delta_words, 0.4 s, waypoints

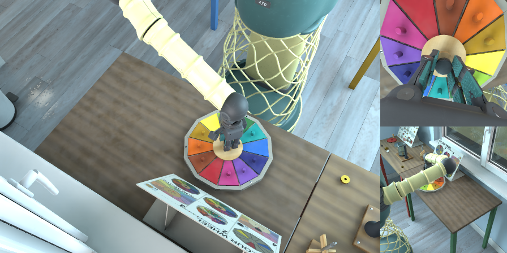R 95 1102 537, 0 100 1, -31 -1 95, 30. Camera 1977, -3 88 48, 100 4 0

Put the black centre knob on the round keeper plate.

R down 2 cw 37 close 30
